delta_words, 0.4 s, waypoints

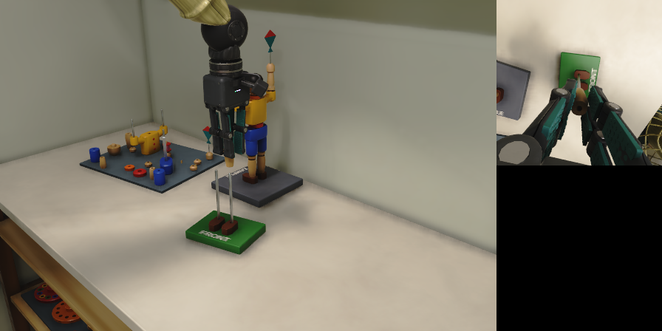R -50 383 1002, -1 100 0, -65 -1 -76, 18. Base. Camera 598, -1 39 92, 100 3 0

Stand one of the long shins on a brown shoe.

R down 14 tipaway 0 close 10 B500500500
